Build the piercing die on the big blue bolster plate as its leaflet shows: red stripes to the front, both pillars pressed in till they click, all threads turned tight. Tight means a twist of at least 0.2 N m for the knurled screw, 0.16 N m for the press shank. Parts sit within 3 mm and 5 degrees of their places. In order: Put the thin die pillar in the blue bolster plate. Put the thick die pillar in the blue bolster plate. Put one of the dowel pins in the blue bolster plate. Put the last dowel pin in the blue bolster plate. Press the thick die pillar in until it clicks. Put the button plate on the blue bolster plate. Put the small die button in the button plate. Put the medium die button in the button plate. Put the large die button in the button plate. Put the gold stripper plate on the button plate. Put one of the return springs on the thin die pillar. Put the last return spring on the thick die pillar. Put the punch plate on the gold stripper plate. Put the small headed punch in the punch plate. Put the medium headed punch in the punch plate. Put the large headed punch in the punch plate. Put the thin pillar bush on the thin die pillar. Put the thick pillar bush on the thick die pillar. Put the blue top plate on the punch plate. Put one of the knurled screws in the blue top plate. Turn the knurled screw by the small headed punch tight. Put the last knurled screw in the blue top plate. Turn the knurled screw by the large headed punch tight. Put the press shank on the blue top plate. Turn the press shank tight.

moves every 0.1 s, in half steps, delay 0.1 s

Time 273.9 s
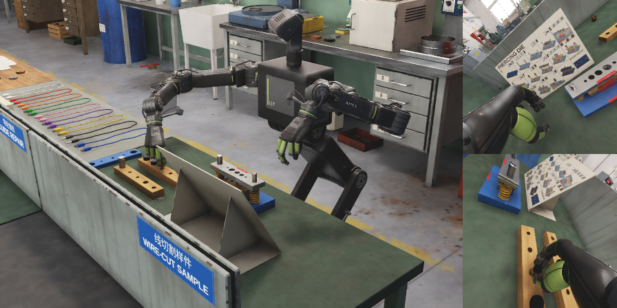C524 R427715732500600500514500401014t515534624i524563625m506563625r490540563l479539556e442662828 L542676652500600500577500564031t515476624i523430626m506430625r490460566l479461559e631657679

Rr500500497l500500498
R502494502 L504496504
R502482502r500500497l500501498 L519492510
R500468504 L538484516500498500500
R502454504 L560476525500496500500
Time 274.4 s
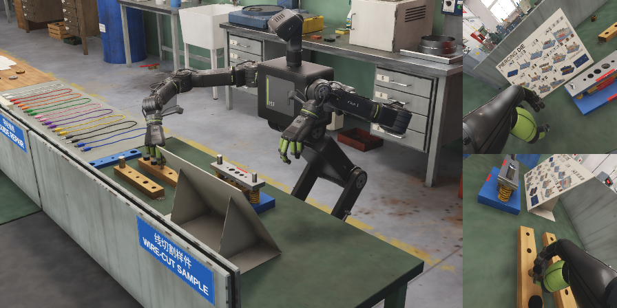C524 R427712732500600500514500401014t515534624i524563625m506562625r491540558l479540553e442660828 L546675653500600500577500564031t515476624i523430626m506430625r490460566l479461559e635656681

R506446505r499501499l500501499 L571472532500496500500
R516448504500498500500 L569474532500496500500
R532460506500496500500 L557478527
R554474506500494500500r500501499l500501499e500478514 L540484519500498498500
R574486508502492500500 L527488513
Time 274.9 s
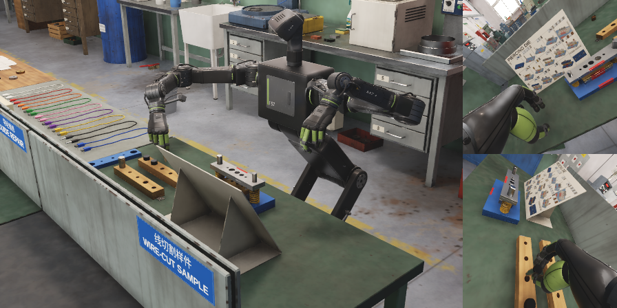C524 R433701733500600500516500401014t515534624i524563625m506562625r490541557l479541552e442656829 L562670659500600500575500566031t515476624i523430626m506430625r490460566l479461559e647653691

R580494509500492500500 L513494508
R574498508500492500500r500502499
R555498508500494498500
R540498506500496498500
R520498504
